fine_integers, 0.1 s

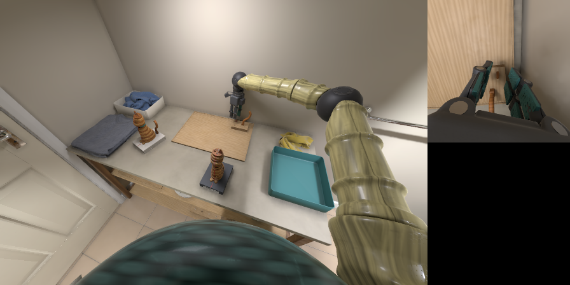R 945 -83 87, 0 0 -100, 79 -61 0, 36. Base. Head 4 46. Camera 130 5 657, 69 5 -73, 7 -100 0
94472,-8283,8680,28180,13875,42,3599,0,0,0,706,8108

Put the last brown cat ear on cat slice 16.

94395,-8317,8645,28122,14000,41,3600,1,4,0,701,8105
